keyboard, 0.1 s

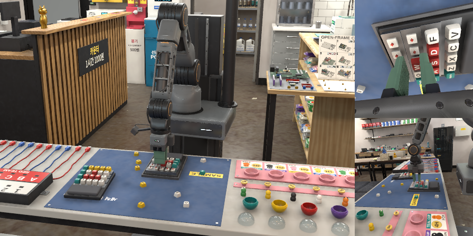R -57 597 1341, 0 100 0, 19 0 98, 20. Base. Camera 651, 0 31 95, 100 0 0

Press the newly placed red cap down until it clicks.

> a1 f5 s3
